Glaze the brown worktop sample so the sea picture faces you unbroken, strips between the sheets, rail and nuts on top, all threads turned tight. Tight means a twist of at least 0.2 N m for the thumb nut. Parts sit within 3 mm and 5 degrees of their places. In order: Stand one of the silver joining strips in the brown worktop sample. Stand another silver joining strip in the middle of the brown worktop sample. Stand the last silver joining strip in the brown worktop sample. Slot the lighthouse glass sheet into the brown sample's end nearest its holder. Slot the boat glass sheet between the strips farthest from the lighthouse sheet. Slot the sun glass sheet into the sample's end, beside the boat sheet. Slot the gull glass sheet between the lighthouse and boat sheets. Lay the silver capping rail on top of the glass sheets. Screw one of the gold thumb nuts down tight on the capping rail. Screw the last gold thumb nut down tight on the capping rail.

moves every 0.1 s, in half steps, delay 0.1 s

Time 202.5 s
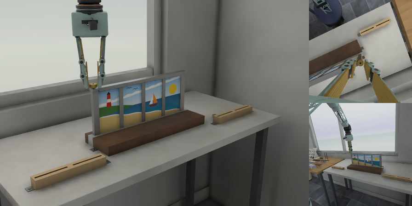C518 R448583559500600500401500484027e528430506

R500500500500500500500
hold
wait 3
R500500500500520500500
R500500500500540500500
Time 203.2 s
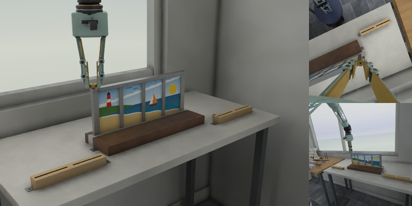C518 R448583559500600500401500486026e528430506

R500500500500560500500
R500500500500572500500
R500500500500578500500
R500500500500580500500
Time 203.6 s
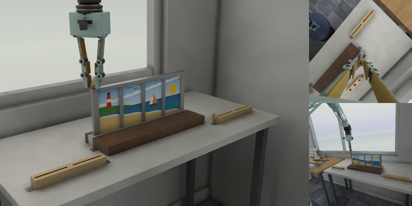C518 R448583559500600500405500533026e528430506

R500500500500582500500
R500500500500580500500
R500500500500580500500
R500500500500580500500
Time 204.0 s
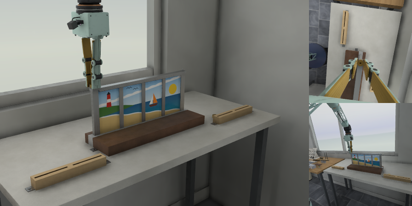C518 R448583559500600500441500581026e528430506

R500500500500582500500
R500500500500582500500
R500500500500580500500
R500500500500580500500
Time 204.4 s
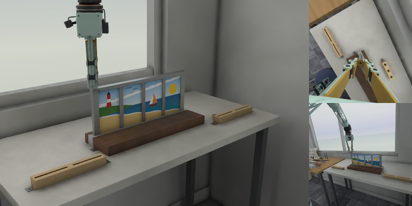C518 R448583559500600500498500600026e528430506

R500500500500580500500
R500500500500580500500
R500500500500580500500
R500500500500580500500
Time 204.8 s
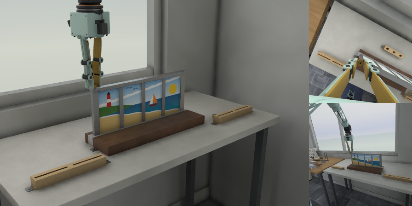C518 R448583559500600500556500583026e528430506

R500500500501580499500
R500500500501580499500
R500500500500582500500
R500500500500582500500
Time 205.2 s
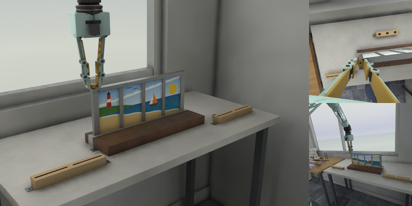C518 R448583559500600500593500537026e528430506

R500500500500580500500
R500498500500580500500
R500498500500580500500
R500498500500580500500
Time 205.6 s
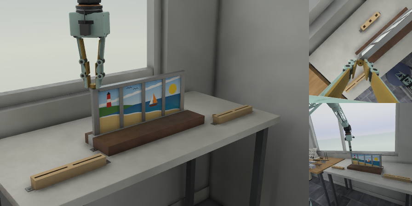C518 R448583559500600500597500477026e527430506

R500498500500580500500
R500498500500582500500
R500498500500582500500
R500498500500580500500
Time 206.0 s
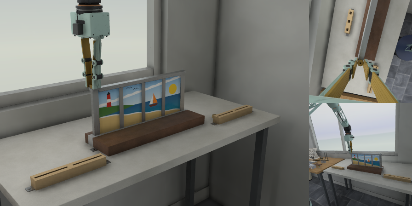C518 R448583559500600500566500425026e527430506

R500498500500580500500
R500498500500580500500
R500498500500580500500
R500498500500578500500
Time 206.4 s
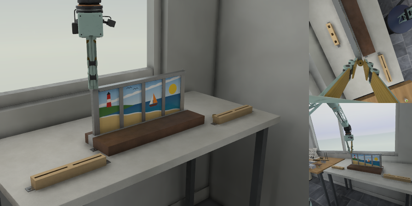C518 R448583559500600500512500401026e528430506

R500498500500566500500
R500498500500550500511
R500500500500528500500
R500500500500506500500
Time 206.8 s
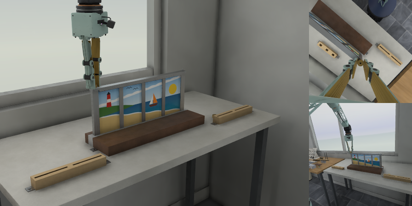C518 R448583559500600499468500405026e528430506

R500500500500482500500
R500500500500460500500
R500500500500440500500
R500500500500426500500
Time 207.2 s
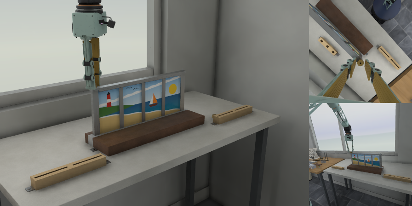C518 R448583559500600500486500401037e528430506

R500500500500420500500
R500500500500420500500
R500500500500420500500
R500500500500420500500
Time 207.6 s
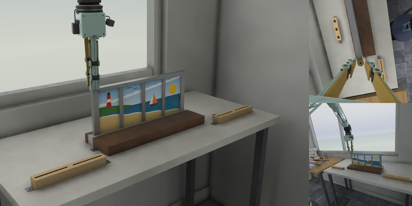C518 R448583559500600500544500410037e528430506

R500500500500418500500
R500500500500418500500
R500500500500420500500
R500500500500420500500
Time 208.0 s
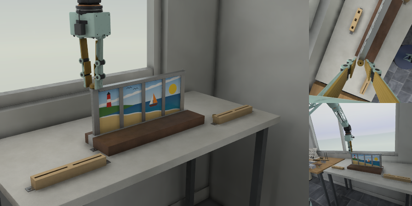C518 R448583559500600500588500452037e527430506

R500500500500420500500
R500500500500420500500
R500500500500420500500
R500500500500420500500
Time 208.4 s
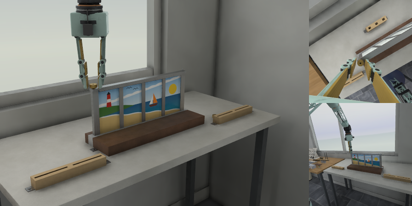C518 R448583559500600500599500511037e528430506

R500500500500420500500
R500500500500420500500
R500500500499420499500
R500500500499420499500
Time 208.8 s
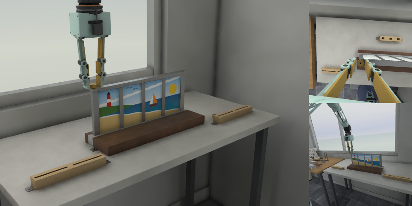C518 R448583559500600500575500566037e528430506

R500500500500420500500
R500500500499420501500
R500500500500418500500
R499502501500418500500
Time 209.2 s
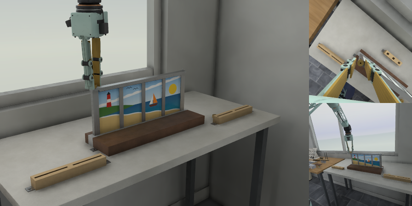C518 R448583559500600500524500597037e528430506

R500500500500420500500
R501498501500420500500
R500500500500420500500
R500500500500420500500
